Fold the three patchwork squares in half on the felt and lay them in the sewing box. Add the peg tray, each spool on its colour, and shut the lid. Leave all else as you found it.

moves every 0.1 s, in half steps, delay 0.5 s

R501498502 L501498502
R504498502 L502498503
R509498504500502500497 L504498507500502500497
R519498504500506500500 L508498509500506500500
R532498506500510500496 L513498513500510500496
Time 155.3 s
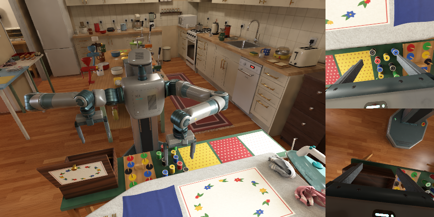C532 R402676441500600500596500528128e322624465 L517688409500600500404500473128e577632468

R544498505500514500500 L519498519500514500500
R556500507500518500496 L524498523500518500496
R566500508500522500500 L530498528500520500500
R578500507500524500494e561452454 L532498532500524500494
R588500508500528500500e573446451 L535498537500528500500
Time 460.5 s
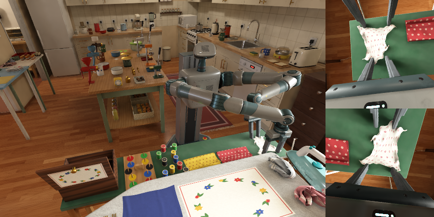C532 R660713441500600500598500521085e581637472 L651712475510594467404500472041e719631533

L502482496500498500500
L505486492498494501524
L510488489497488499500
L513490487496482498524
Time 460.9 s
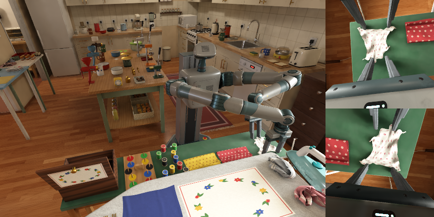C532 R660713441500600500598500521085e581637472 L652711474509594467404500472041e719630533

L515492483496480498500
L517492482496478498510
L515494486497482499500
L510496489497486499500
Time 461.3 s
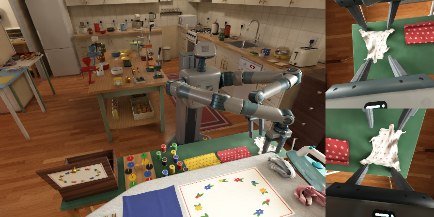C532 R660713441500600500598500521085e581637472 L652707473509594467404499471077e719628534

L506498494
hold
hold
hold
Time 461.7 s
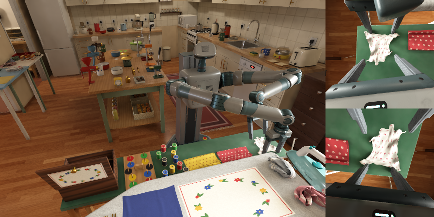C532 R660713441500600500598500521085e581637472 L654706471513593466408499462112e718627533

hold
R498500501
R498486501
R498470501
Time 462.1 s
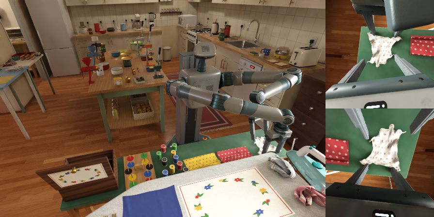C532 R660713441500600500598500521085e581637472 L656706469516593466410499456112e718627533

R497458502499500498497
R495460503499502498500 L498496504500502500500
R493474504500506500500 L498496504502504499495
R489486505502510499500 L500498504502510499500
R487492506502514499496 L502498506503514501495
R481492507502518499500 L502496511503522501500
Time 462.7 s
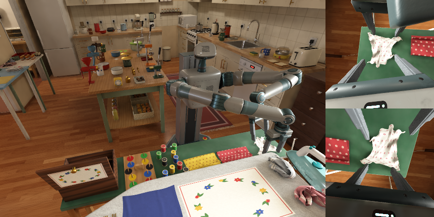C532 R660711441500600500598500521085e580636472 L656706469516593466410499456112e718627533

R480492510502522499496 L502496515504526500494
R477492512502526499500 L504494517504532500500e519502530
R474492512502530499495 L505496518506534501492e519502533
R471494514503532501500 L505496518506538501500
